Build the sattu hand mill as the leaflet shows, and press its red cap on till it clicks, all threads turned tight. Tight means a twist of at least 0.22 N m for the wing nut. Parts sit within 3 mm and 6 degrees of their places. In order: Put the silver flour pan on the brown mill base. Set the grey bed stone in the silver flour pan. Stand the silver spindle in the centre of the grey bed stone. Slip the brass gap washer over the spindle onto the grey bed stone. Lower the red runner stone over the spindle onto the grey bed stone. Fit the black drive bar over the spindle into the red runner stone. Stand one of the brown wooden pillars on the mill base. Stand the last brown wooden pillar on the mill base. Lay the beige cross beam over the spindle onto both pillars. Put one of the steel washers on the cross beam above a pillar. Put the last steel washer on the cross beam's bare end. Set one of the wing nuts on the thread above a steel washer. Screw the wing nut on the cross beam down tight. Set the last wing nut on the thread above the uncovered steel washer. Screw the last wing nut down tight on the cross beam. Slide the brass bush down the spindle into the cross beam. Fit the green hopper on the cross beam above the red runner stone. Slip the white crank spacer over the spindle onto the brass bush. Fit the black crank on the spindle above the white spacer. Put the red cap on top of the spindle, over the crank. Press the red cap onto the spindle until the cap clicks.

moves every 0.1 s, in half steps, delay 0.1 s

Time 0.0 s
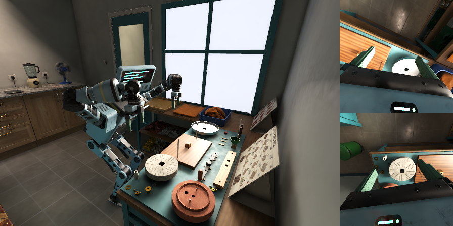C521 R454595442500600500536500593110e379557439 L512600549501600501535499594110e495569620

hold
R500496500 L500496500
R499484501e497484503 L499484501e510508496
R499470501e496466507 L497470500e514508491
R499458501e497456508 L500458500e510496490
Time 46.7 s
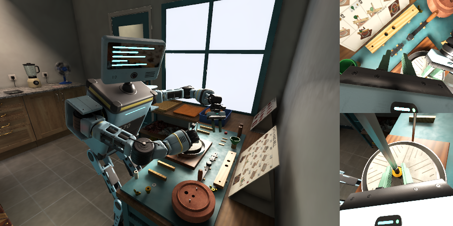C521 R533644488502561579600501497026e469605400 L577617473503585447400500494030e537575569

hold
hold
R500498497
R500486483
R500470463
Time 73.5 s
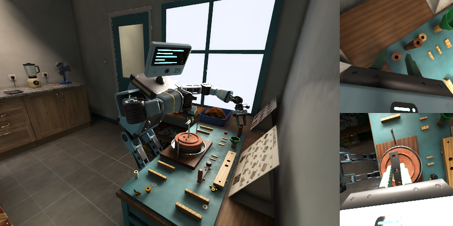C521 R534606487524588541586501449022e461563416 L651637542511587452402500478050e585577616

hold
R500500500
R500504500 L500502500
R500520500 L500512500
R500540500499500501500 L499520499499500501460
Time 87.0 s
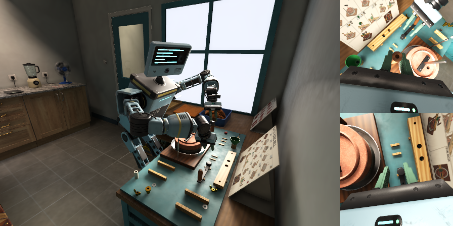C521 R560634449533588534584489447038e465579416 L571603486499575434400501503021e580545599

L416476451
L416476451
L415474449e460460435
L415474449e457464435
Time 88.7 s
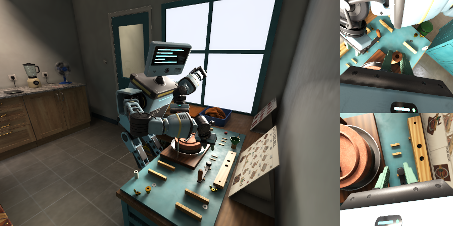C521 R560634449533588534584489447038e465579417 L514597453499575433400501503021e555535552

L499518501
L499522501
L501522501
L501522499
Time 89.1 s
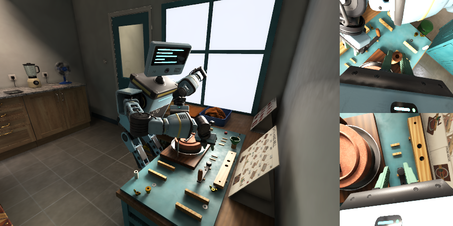C521 R560634449533588534584489447038e465579417 L514601453499575433400501503021e555536551

L500520500
L500512500
hold
hold
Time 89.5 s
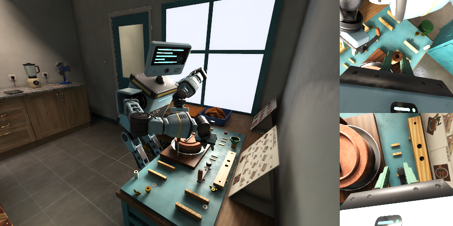C521 R560634449534588534584489447038e465579417 L514603453499574433400501503021e555538550

L501506499
L503500497
L504494499
L504490499
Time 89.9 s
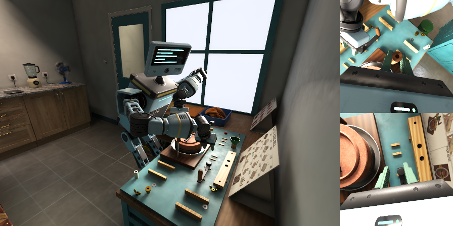C521 R560634449533588534584489447038e465579416 L514603453498574433400501503021e555538550

L504498499
L503508500
L497510503
L493506504e490490499
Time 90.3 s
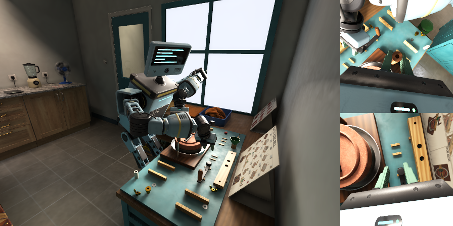C521 R559634449534588534584489447038e465579417 L514603452498575433400500503021e556538550

L492506506e492490500
Le499500499
L500504500
L504506499
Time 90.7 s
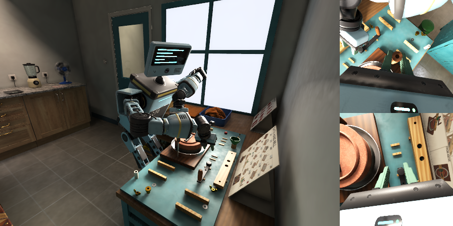C521 R560634449533588534584489447038e465579416 L514604453500574433400502502021e555537550

L504504499
hold
hold
L501516499
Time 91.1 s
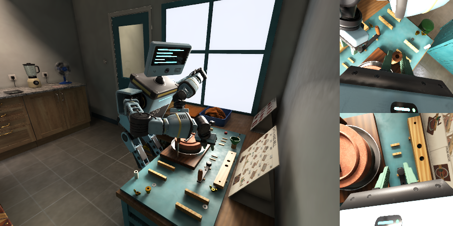C521 R560634449533588534584489447038e465579416 L514605453499575433400501503021e555538550

L501536499
L500552500499500499500
L500558500e503530483
L501562499e503532483
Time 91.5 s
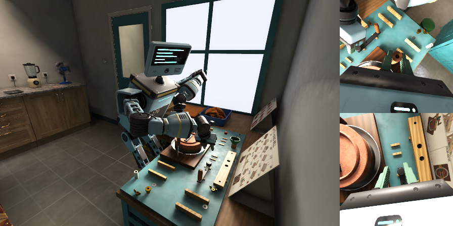C521 R560634449533588534584489447038e465579416 L514611453499574433400501503021e556542548

L501560499e503534483
L501558499e504536484
L500554500
L500542500
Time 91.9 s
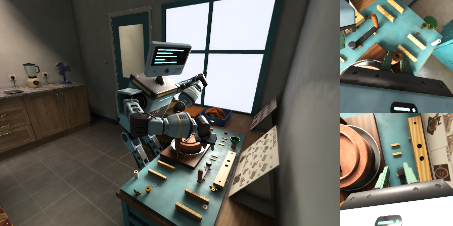C521 R560634449533588534584489447038e465579416 L514625452499574433400501503021e556549544

L500532500
L500526500
L500522500
hold
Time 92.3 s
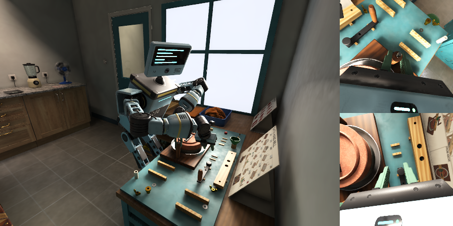C521 R560634449533588534584489447038e465579416 L514633452499574433400501503021e558556542

hold
hold
L500500500500500500519
hold
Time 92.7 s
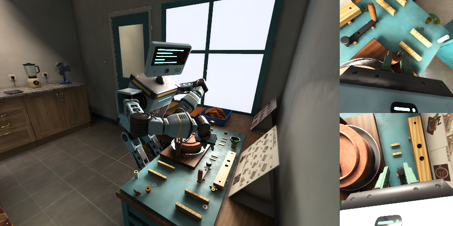C521 R560634449533588534584489447038e465579416 L514634452499574433400501503021e558557542

hold
hold
R510504496500500500508 L500490500e496486501
R527508487 L500468500e493472504
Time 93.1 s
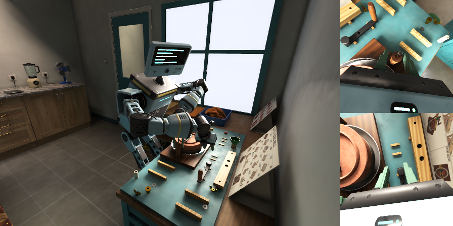C521 R560634449534588534584489447038e465579416 L514634452499574433400501503040e558557542

R549516479500500500523 L506444503500500500505e496454516
R569524470 L514422506503498500500e494436525
R575532467500500500515 L530420513506498500505e500434537
R575536467 L548430520506498500500e513448547
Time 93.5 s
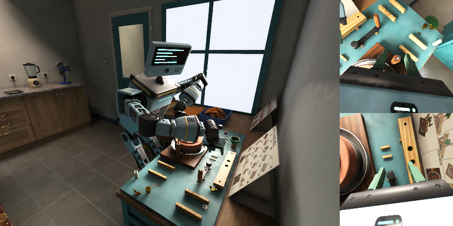C521 R572638443533588534584489447067e475581421 L516620453500575434400502502050e557547545

R566546470 L565446525506498500505e526464554
R549556479 L579466531506498500500e536480558
R531558486 L589486535506498500505e541496558
R514552491 L593502536506498500500e545512556
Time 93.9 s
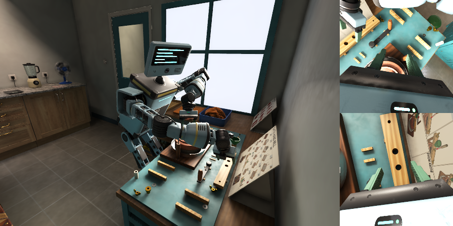C521 R584649438533588535584489447075e490588431 L532610460501578437400501500060e562539557

R503534497 L593510536506498500505e543518554
R500516500 L593516536506498500500e540522551
L592518535506498500505e537526548
L592520535506498500500e534528548
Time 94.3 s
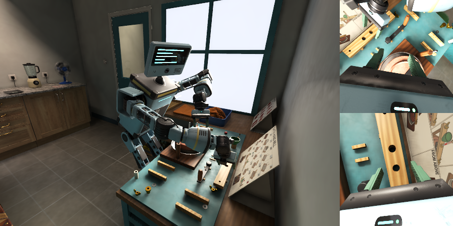C521 R585655437533588534584489447075e493592435 L550612467501580440400501499065e571542569

L593520536506498500505
L593520536506496500500
L591520536506496500505
L591520536506498500500
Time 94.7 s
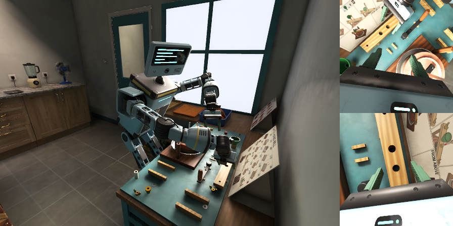C521 R585655437534588534584489447075e493592435 L573616476502583444400501497080e578549580

L593520536506498500505
L593520536506498500500
L592522535506498500500
L589524535506498500500e510530516
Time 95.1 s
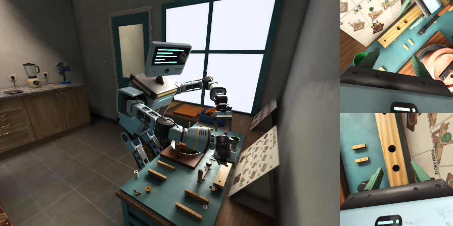C521 R585655437534588534584489447075e493592435 L593621484502585448400500496085e583557588

L589530535506498500500e509528506
L588538534506496500500
L578548529506496500500
L557556522504498499500
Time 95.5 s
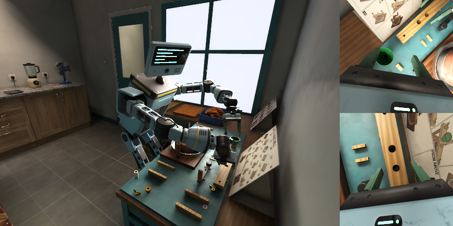C521 R585655438534588534584489447075e493592435 L613628492503587451400500494085e585565590

L534560514504498499500
L514552506
L503536500
L500518500
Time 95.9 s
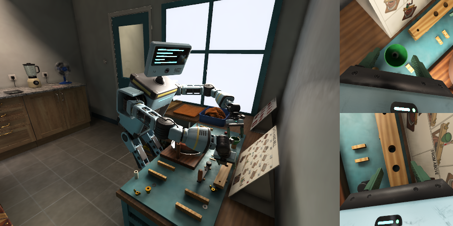C521 R585655437534588534584489447075e493592435 L619640495503588454400500493085e585573588

hold
hold
R501512501
R501522501500500500460
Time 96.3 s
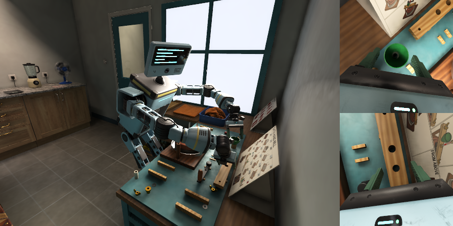C521 R585655437534588534584488447075e493592435 L619641495503588453400500493085e585574588

R501518501500500500460
R500504500499500499460
R499500499499500499460
R499502499500500500490
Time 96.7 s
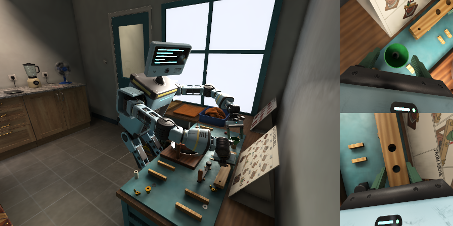C521 R586658438534588534584488447051e493594436 L619641495503588453400500493085e585574588

R500502500500500500490
R500500500499500501490
R500482500
R500460500
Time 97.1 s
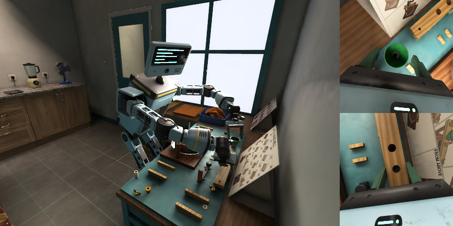C521 R585657438533588534584489447050e493594436 L619641495503588453400500493085e585574588

R497430503
R492412509
R484404513
R477406520
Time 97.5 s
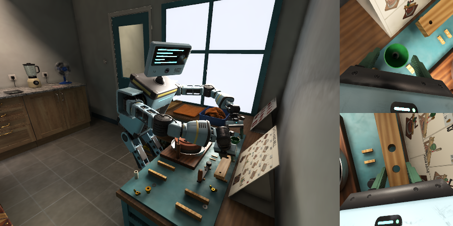C521 R584641439534588533584488447050e490586432 L619641494503588453400500493085e585574588

R470410527
R465416535
R455424543e456456473
R449432548e456456476
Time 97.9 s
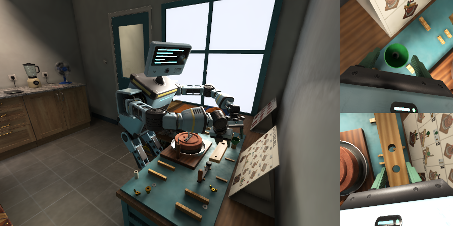C521 R577622446534588533584488447050e483576425 L619641494503588453400500493085e585574588

R444440554e456462479
R439446558e455470480
R435458560e458474483
R435462562503498500500e459476485
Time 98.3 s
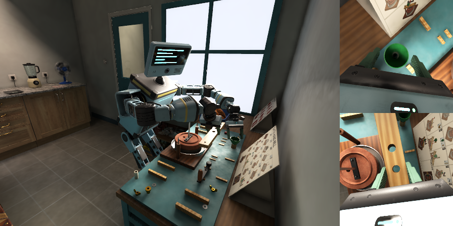C521 R564610457534588533584488447050e472568420 L619642495503588453400500493085e585574588

R434464564e459478487
R434466564e466478492
R432468565e469476494
R432474565
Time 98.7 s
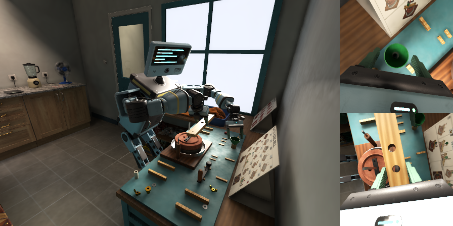C521 R550602471534588534584488447050e464562417 L619641494503588453400500493085e585574588

R434486564
R438498560
R456518541
R477528523
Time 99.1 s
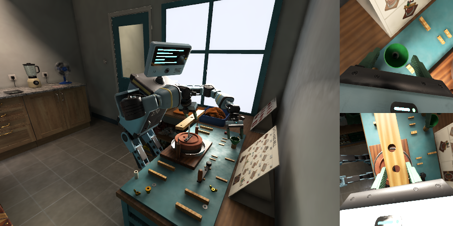C521 R535600485534588534584488447050e458559417 L619641495503588453400500493085e585574588

R492522509
hold
hold
hold
R501498501501500504500
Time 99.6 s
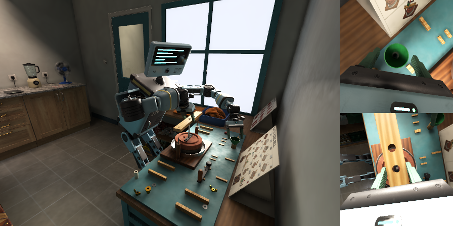C521 R534604486533588534584489447050e458560416 L619641495503588453400500493085e585574588

R503496500504502507500
R501496499504502504500
R499500499503500503500e499494501
R500508500
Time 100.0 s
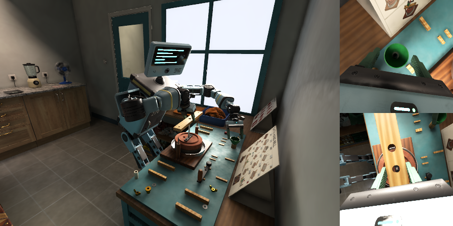C521 R534603486531588536584493446050e458561416 L619641495503588453400500493085e585574588

R500516500
R500528500
R500536500
R499546501
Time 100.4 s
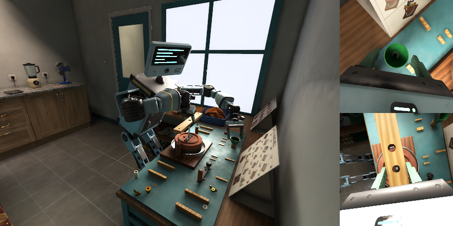C521 R534607486530588536584493446050e459561416 L619641495503588453400500493085e585574588

R500548500
R499542499
R499534499
R500526500
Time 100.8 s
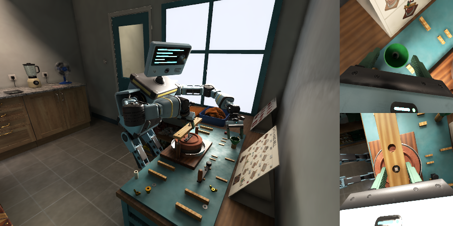C521 R534617486530588537584494446050e459567415 L619641494503588453400500493085e585574588

R500518500
R500510500
hold
R500500500
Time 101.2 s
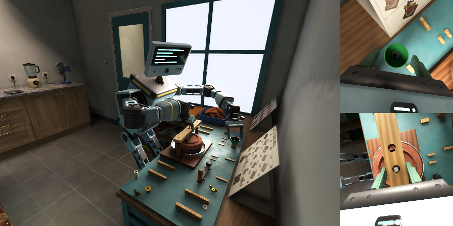C521 R534622486530588537584494446050e459569415 L619641495503588453400500493085e585574588

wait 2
R500500500
R500502500
R500512500e500498500
R500522500
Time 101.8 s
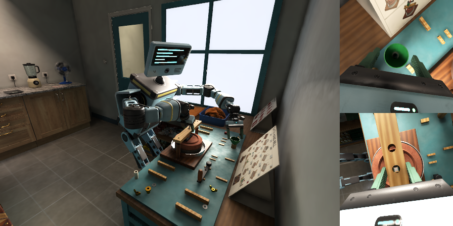C521 R534622486530588536584493446050e459569415 L619641495503588453400500493085e585574588

R500524500
R499524499
R500514500
hold
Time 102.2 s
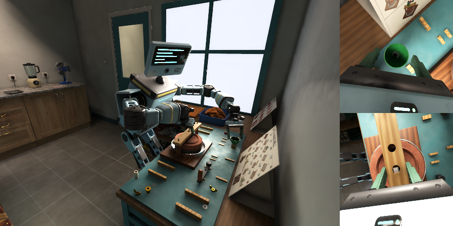C521 R533627486530588536584493446050e460571415 L619641495503588453400500493085e585574588

hold
R500502500499502501514
hold
R501502499500500500500
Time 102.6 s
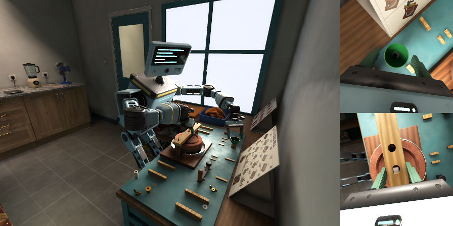C521 R533628486530588536584494446054e460571415 L619641495503588453400500493085e585574588

hold
R499496499
R493480493
R484462482
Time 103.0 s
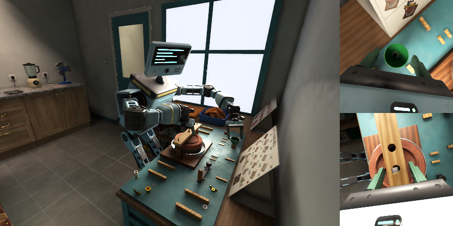C521 R533628486530588536584494446064e460571415 L619641494503588453400500493085e585574588

R472450463496500504497
R459446445492500509495
R450458431490500507500e431478493
R445478420489500509497
